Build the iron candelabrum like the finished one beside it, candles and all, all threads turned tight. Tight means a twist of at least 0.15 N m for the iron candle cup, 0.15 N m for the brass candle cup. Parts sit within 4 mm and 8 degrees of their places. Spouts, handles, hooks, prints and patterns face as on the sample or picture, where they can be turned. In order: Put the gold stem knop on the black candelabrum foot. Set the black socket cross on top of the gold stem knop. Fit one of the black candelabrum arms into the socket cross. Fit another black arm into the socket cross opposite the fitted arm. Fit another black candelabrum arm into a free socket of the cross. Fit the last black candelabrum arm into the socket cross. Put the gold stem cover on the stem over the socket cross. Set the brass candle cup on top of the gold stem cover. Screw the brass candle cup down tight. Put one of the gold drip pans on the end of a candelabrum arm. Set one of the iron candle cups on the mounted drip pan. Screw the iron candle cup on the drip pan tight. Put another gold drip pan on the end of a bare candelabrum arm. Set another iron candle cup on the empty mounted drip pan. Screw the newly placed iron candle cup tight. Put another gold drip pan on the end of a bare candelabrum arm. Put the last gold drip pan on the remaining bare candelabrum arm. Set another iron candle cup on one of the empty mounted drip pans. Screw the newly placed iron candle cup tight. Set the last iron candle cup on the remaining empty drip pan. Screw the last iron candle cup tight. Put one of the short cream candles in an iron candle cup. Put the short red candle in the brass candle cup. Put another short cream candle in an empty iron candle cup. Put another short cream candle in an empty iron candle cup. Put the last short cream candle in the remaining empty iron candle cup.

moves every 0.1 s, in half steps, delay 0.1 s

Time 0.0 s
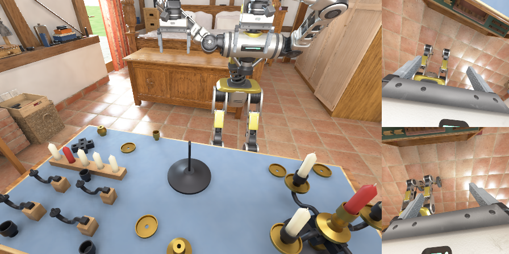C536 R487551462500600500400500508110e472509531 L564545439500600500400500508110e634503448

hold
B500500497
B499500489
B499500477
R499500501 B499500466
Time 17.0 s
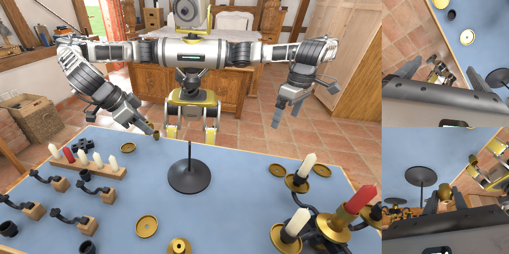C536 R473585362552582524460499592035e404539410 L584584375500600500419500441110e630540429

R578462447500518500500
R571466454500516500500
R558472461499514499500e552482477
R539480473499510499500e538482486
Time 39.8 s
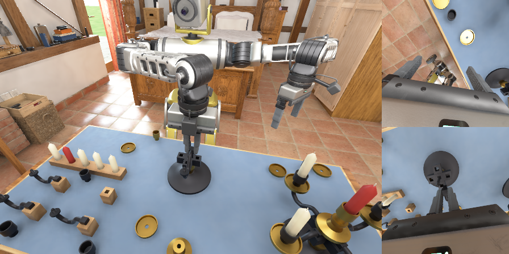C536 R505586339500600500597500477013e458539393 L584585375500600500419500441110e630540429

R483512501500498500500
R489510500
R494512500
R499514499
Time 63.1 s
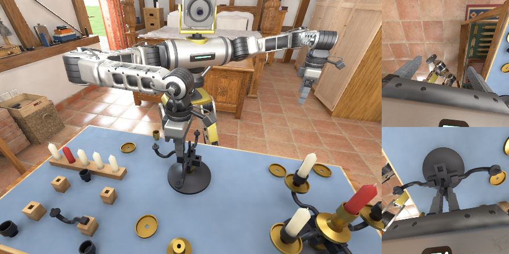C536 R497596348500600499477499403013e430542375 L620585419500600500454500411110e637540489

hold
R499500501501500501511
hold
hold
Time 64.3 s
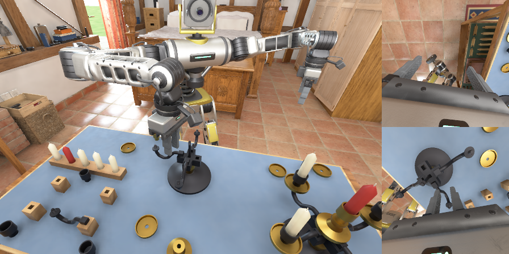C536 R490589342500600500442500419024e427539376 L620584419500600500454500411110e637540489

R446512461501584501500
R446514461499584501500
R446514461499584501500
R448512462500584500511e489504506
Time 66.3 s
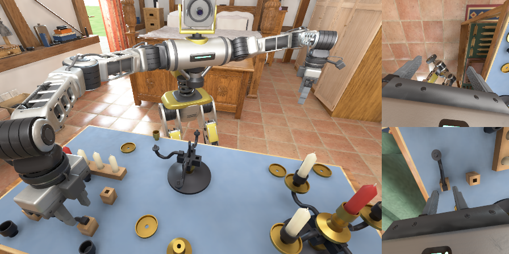C536 R441601303504600499523500597035e427546375 L620585419500600500454500411110e637540489

R500500500500500500500
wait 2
R501520499
R500536497
R500536497
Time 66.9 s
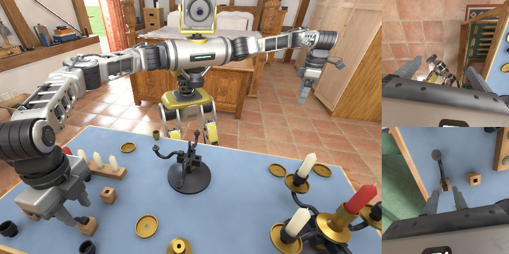C536 R441603303504600499523500597035e428546375 L620584420500600500454500411110e637540489

R501526499
R501514499
hold
R500500500
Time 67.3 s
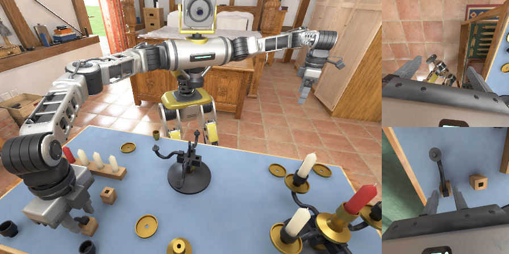C536 R441609303504600499523500597035e428549375 L620584419500600500454500411110e637540489

R499500501500500500465
hold
R500500500
hold
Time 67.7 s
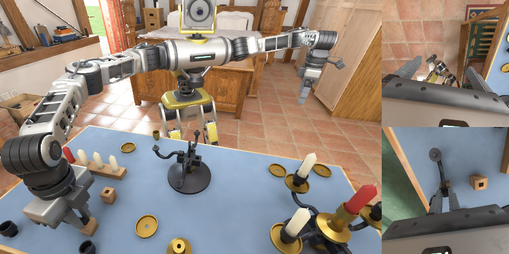C536 R441609303504600499523500597013e428549375 L620584419500600500454500411110e637540489

hold
hold
R501480499
R501458499e504476498
R510432498500494500500e510464498
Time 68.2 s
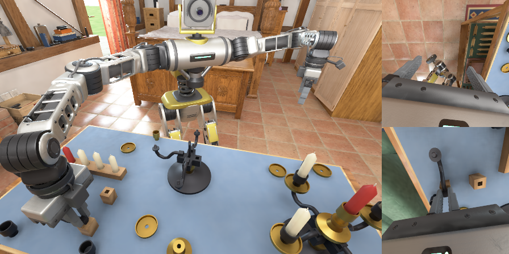C536 R441606303504600499523500597013e428549375 L620585419500600500454500411110e637540489

R521414498500482500500
R544416494500460500500
R568432492501438501500
R583452490500424503500
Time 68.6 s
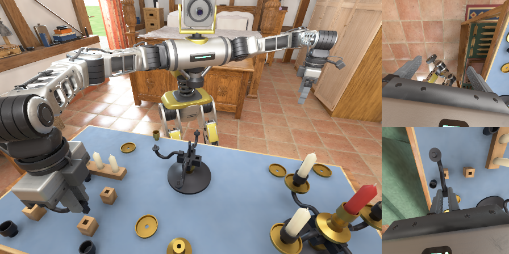C536 R449589302504600500501500600013e433541374 L620584419500600500454500411110e637540489

R592470490499418501500
R593484492500416500500
R592492493501414501500
R585494500500414503500
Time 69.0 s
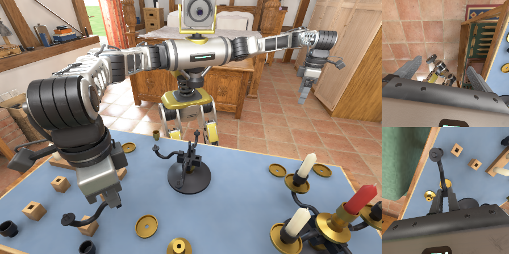C536 R466583301503600501448500586013e449538370 L620584419500600500454500411110e637540489

R581492510499414501500
R574492520497414500500e506484503
R567492531499414499500
R561494543500416500500
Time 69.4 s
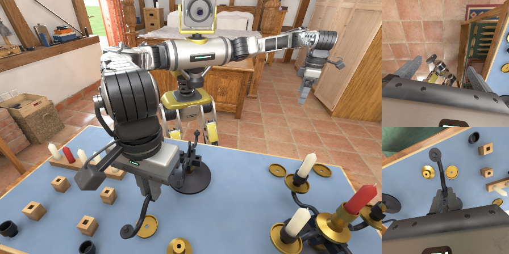C536 R486581304500600501404500527013e459537369 L620585419500600500454500411110e637540489

R557494551500416500500
R551492562500414500500
R546492571500414500500e462490508
R542492578500416500500e464488510
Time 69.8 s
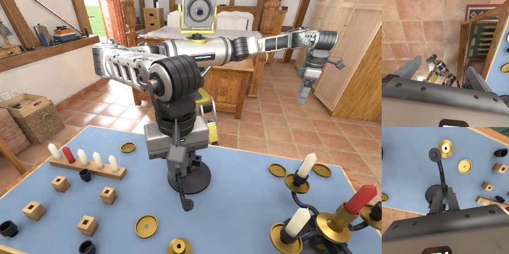C536 R498580317499600501408499462013e453535370 L620585419500600500454500411110e637540489

R539494584501416499500e466492510
R538498585501418499500e475498506
R536502581501422499500e482500505
R529514566501436499500
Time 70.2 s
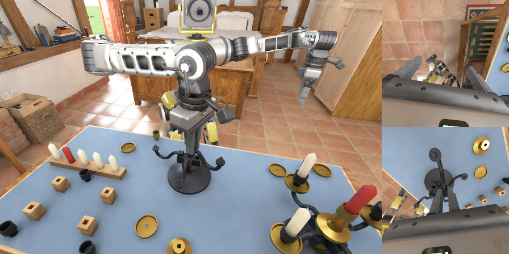C536 R506579333499600500443499418013e445533371 L620585419500600500454500411110e637540489

R520526546501454499500
R511528524500476500500
R505522510500492500500
R501512501
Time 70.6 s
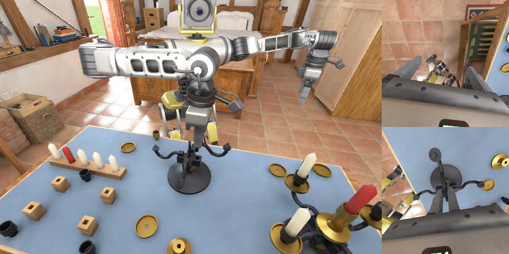C536 R510584344499600500476500403013e444535371 L620585419500600500454500411110e637540489

R500504500
hold
hold
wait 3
R501510499
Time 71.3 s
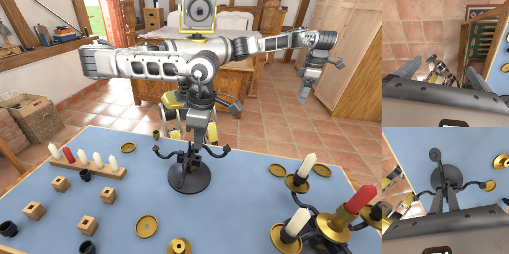C536 R510586345499600500476500403013e444536371 L620585419500600500454500411110e637540489

R504520498500502497500
R503522500
R500518500
R500518500
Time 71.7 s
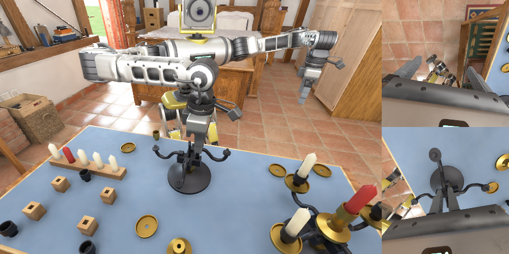C536 R511589344501600500476500403013e443538371 L620585419500600500454500411110e637540489

R500520500
R500520500
R500520500
R500518500500498500500
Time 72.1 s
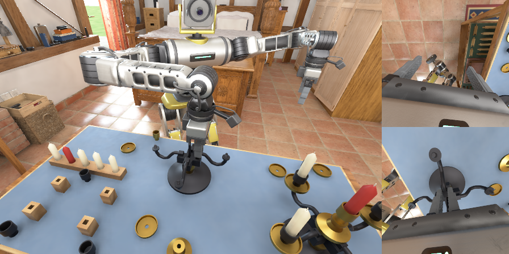C536 R511594344501600500476500403013e443540370 L620585419500600500454500411110e637540489

R501514501500496500500
R501508501
hold
hold
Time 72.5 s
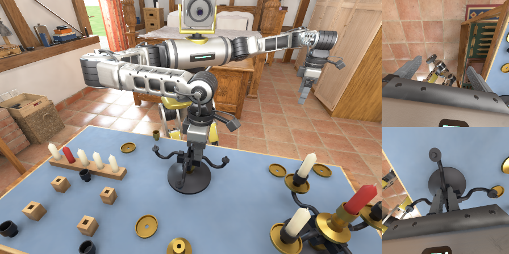C536 R511597344500600500477500403013e443542370 L620584419500600500454500411110e637540489

R500500500500500500511
hold
hold
hold
R500496500
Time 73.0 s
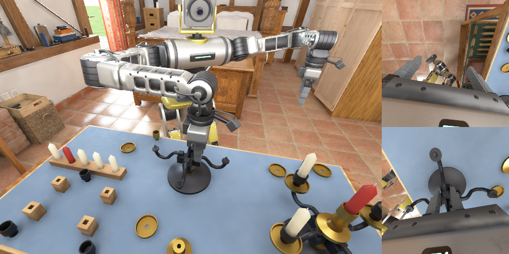C536 R511597344500600500477500403024e443542370 L620585419500600500454500411110e637540489

R499480499500502500500
R498460496500508500500e503478503
R492448485502530504500e511468502
R486446474505556510500e524468501
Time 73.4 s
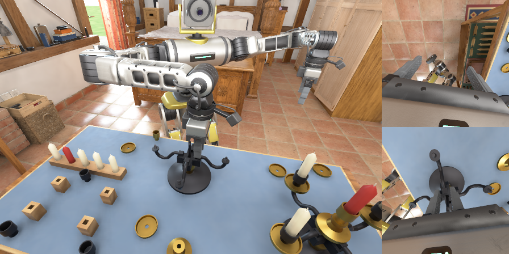C536 R510591344500600500472500404024e443539370 L620584419500600500454500411110e637540489

R483462465507574513500
R482482461510584512500
R482496461512586511500
R482504461513586510500
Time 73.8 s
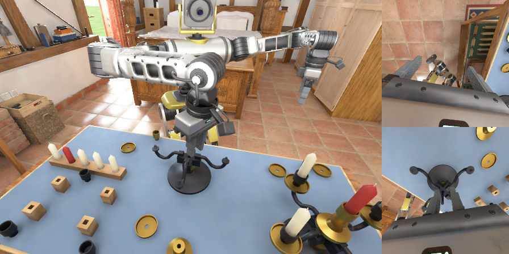C536 R507584336493599509423501436024e450535370 L620585420500600500454500411110e637540489

R485508461513586507500e528508496
R486508462514586502500e525508496
R486506459516588501500e528514496
R487506458516588498526e527518495
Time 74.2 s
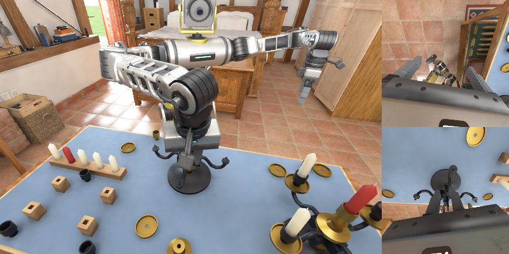C536 R504585327500597523400501497024e456537369 L620584419500600500454500411110e637540489

R490506458514586497500e521520498
R492506456514586494500e518520498
R492506454511586491500e504518498
R490506452510586490500e487512499
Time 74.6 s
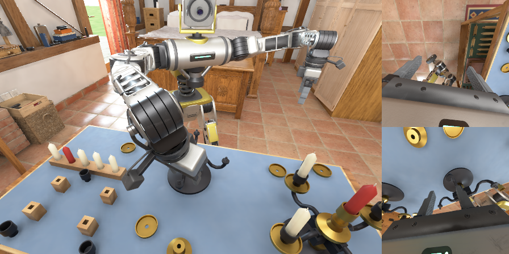C536 R502586317521594528420500560050e462541368 L620584419500600500454500411110e637540489

R490506449508588488500
R489508448505588486500
R489512448504586484500
R486518445501586484500
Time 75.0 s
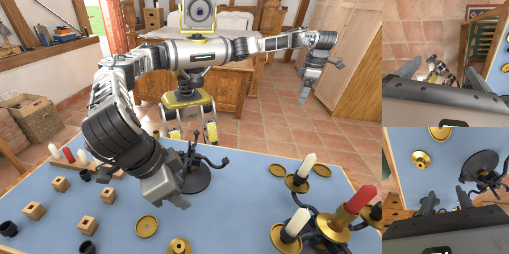C536 R500588306544589511475500597050e455544368 L620585419500600500454500411110e637540489

R487534444498586484500e424512516
R486548448497582486500
R488560461497562489500
R492564476497538492500
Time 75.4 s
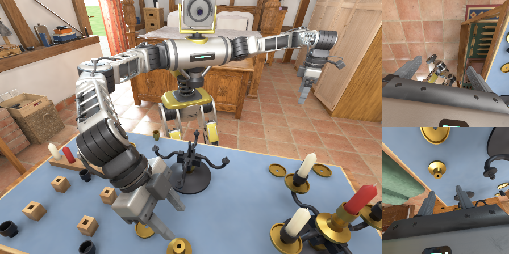C536 R497596294551583480537500593050e439547371 L620584419500600500454500411110e637540489

R495550487498518496500
R498530496
R500514500499500501500
hold
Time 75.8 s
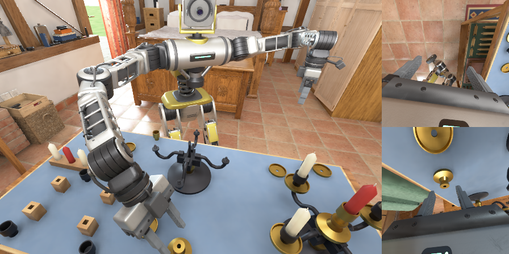C536 R496606292551582473548500588050e437552371 L620585419500600500454500411110e637540489

hold
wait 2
R504510496
R508522494
R513530493
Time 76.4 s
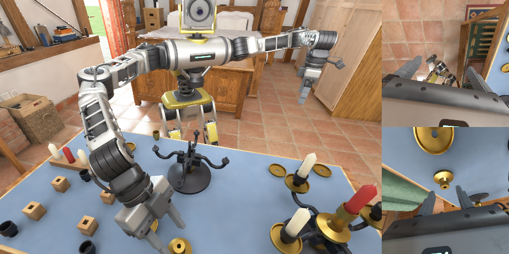C536 R496606292550582472548500588050e437553371 L620584420500600500454500411110e637540489

R514528491
R511522494
R507514496500502500500
R503506497
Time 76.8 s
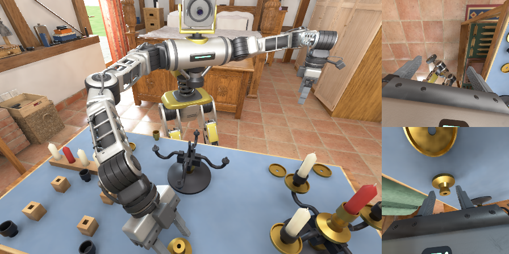C536 R499613290550582473548500588050e442556370 L620585419500600500454500411110e637540489

hold
hold
R500500500500500500460
R500500500500500500460
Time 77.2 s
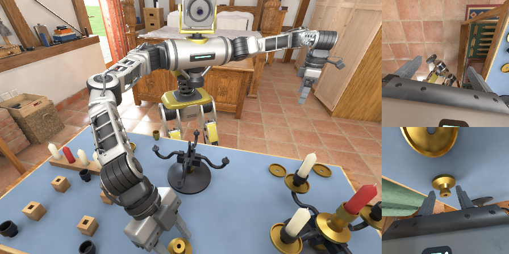C536 R500614290550582472548500588050e442557370 L620585419500600500454500411110e637540489

R500500500500500500464
hold
hold
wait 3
R500480500
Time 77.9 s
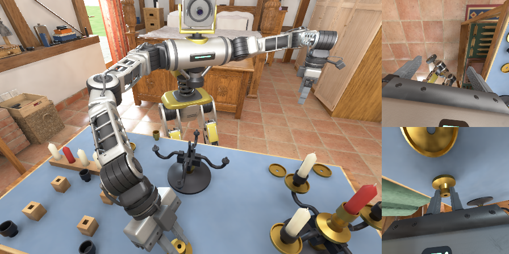C536 R500614290550582472548500588022e442557370 L620585419500600500454500411110e637540489

R500458500
R500434500e492464500
R500428500e494460503
R499444499
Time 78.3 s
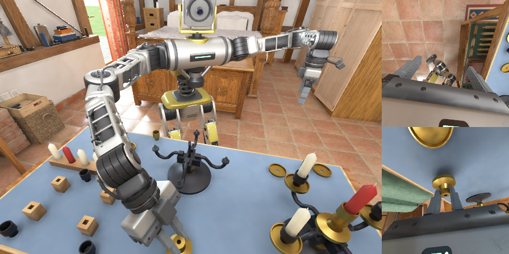C536 R500606290550582473548500588022e441552370 L620584419500600500454500411110e637540489

R500468500
R500484500
hold
hold
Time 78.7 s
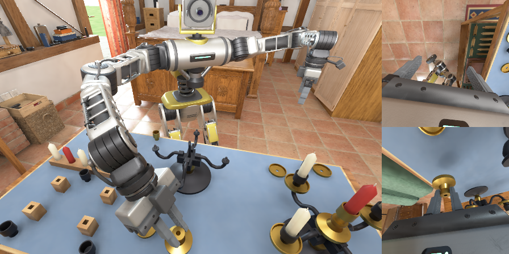C536 R500597290550582473548500588022e441548370 L620584419500600500454500411110e637540489

B500500499
R500498500 B500500490
B500500473
R497498500 L499500499 B500500456
R494498500 B500500445
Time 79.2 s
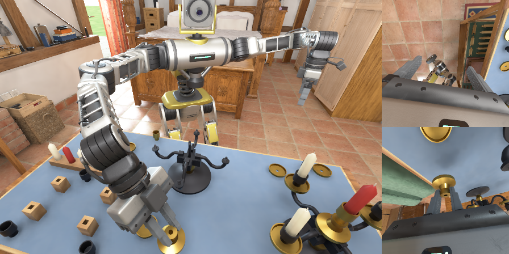C536 R496597290549582471550500587022e437548373 L619585417500600500452500412110e637540484

L499500499 B500500442
R499498501 B500500445
B500500455
B500500471
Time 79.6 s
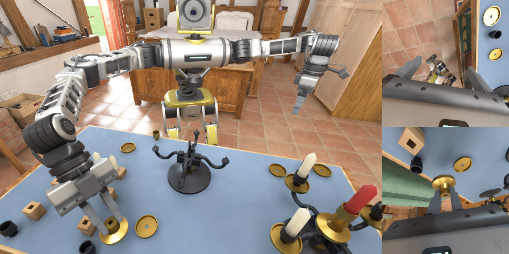C536 R464597295544582463564500577022e420548386 L608585399500600500438500421110e637540461

R506498500 L501500501
R507498498 L503500503
hold
hold
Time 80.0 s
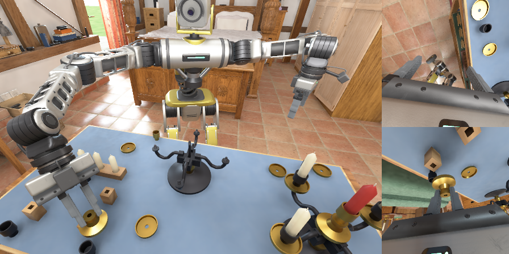C536 R452597298541582460569500572022e416548391 L602585392500600500433500426110e636540455

hold
hold
R503496503
R515490514500494500500
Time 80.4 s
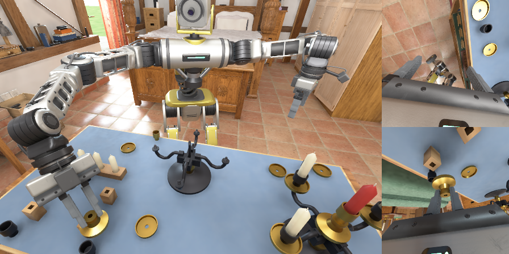C536 R452597298541582461569500572022e417548390 L602585392500600500433500426110e636540455

R530482526500486500500
R549472541500476500500
R565466556500468500500
R574460564500466500500
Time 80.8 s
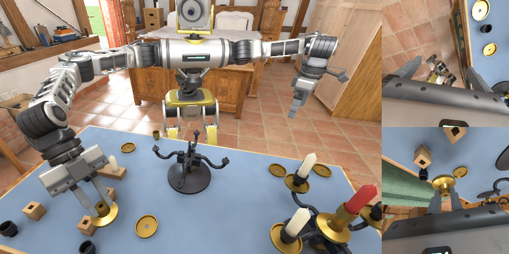C536 R459594304545582465561500579022e414547392 L602585392500600500433500426110e636540455

R578458566500464500500
R578458568501462499500e500478503
R578456568500462497500e503474503
R578458568500464500500e510484495
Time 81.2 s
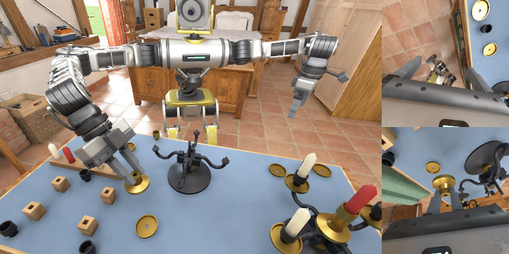C536 R476585319553582479537500593022e412543394 L602584392500600500433500426110e636540455

R578458568500464500500e514484494
R577458567501462499500
R574460567500464500500
R565464559500468500500
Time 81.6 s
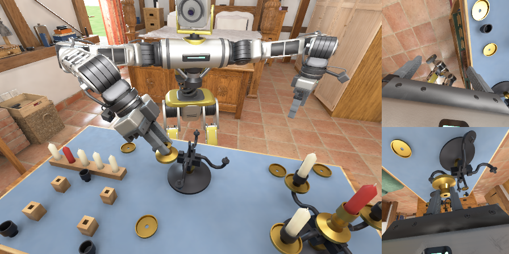C536 R492576334557582495510500600022e415539393 L602585392500600500433500426110e636540455

R554468548500474500500
R536478531501482499500
R522488518501490499500
R507494507
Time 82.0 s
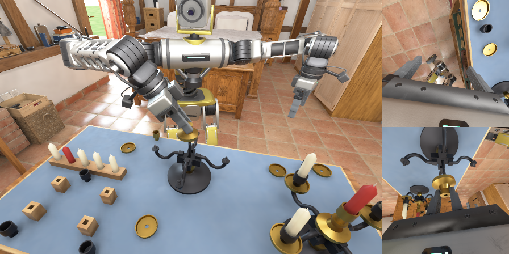C536 R504570345557582506489500599022e421536390 L602585392500600500433500426110e636540455

hold
R500498500499500499500
hold
hold
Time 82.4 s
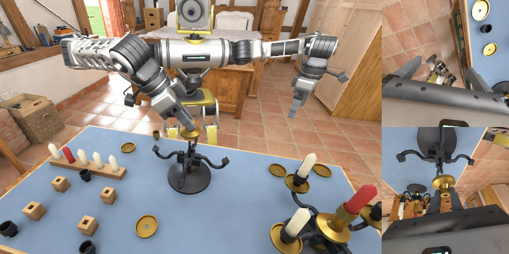C536 R505569346557582507488500599022e421536390 L602585392500600500433500426110e636540455

hold
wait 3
R499512499
R499524499
R497524500
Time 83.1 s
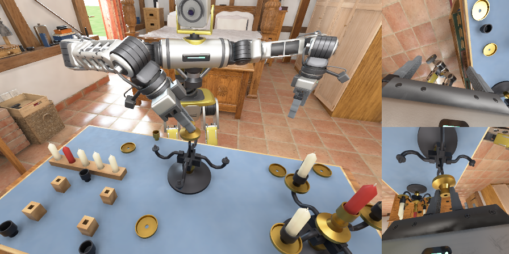C536 R505571346557582507488500599022e421537390 L602585392500600500433500426110e636540455

R497518500
R500516500
R500516500501500501500e501502499
R500514500e500500500
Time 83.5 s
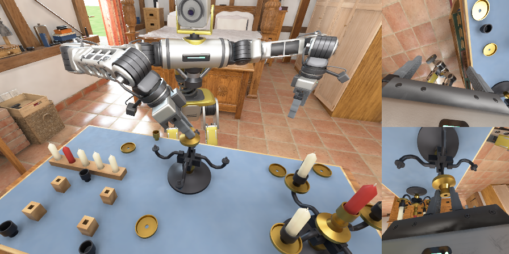C536 R505576346557582507488500599022e420539390 L602585392500600500433500426110e636540455

R500510500e500500500
R500508500
hold
hold
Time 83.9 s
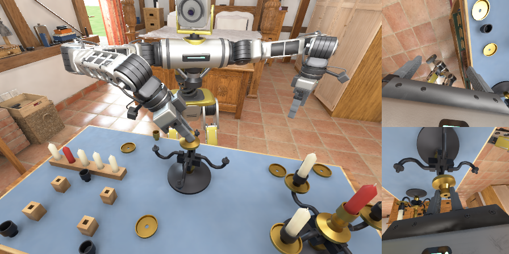C536 R505578346557582507488500599022e420539390 L602585392500600500433500426110e636540455

hold
R500512500
R499528501
R497538500
R500538500
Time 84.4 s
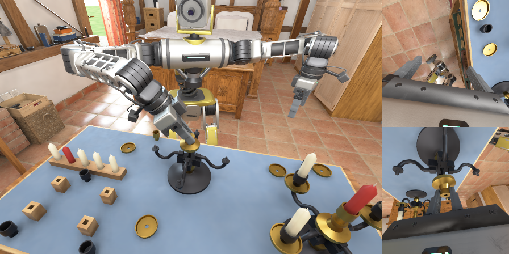C536 R505580346556582507488500599022e420541390 L602585392500600500433500426110e636540455

R500530500
R500518500
R500508500
hold
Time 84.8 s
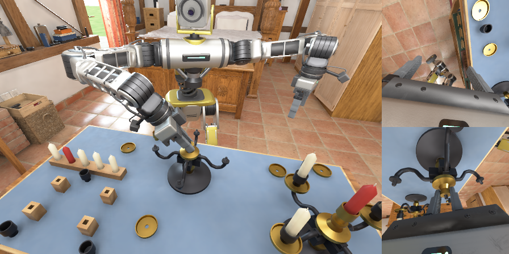C536 R505588346557582507488500599022e420544389 L602585392500600500433500426110e636540455

R499500501
hold
R500502500500500500518
hold
hold
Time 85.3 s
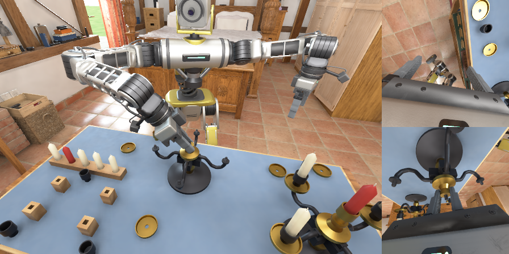C536 R505588346557582507488500599022e419544389 L602585392500600500433500426110e636540455

hold
R499496501
R499482501
R497464503500498500500
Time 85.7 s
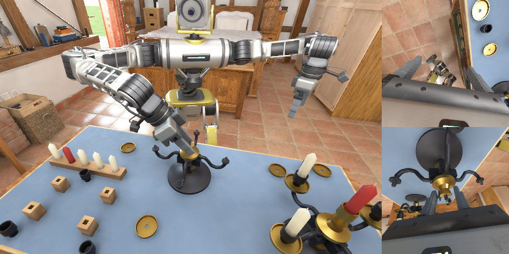C536 R505588346557582507488500599040e419544389 L602585392500600500433500426110e636540455

R489450514500496500500
R475446532500494500500e477470519
R458464554500490500500
R445490570500486500500
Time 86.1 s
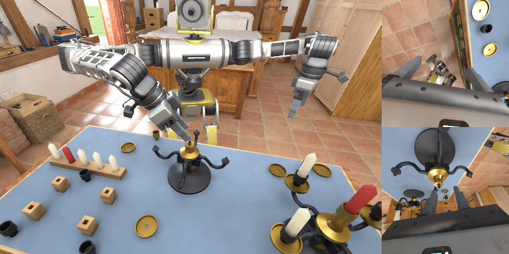C536 R501578351556582509484500599040e416540392 L602585392500600500433500426110e636540455

R440512575500484500500
R441526577501484499510
R443534575503486500500
R441538574501486501500
